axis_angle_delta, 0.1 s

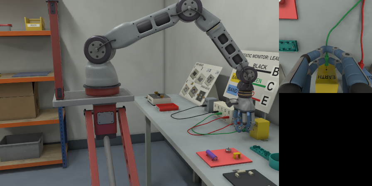R -41 -604 52, 0 1 -100, 100 2 0, 0, tips 19 -2 147, 18 7 146, -18 13 146, -18 -8 145. Base. Camera -1064 131 467, 95 -24 -20, -25 -97 -2

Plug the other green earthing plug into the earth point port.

position: 0.0 -0.1 -0.5; rotation: -0.45 0.89 -0.11 0.2; thumb: 0.0 4.1 -3.6; index: 0.0 -5.3 -5.4; middle: 0.0 -5.3 -4.9; ring: 0.0 5.0 -5.0
base: 0.0 0.0 0.0
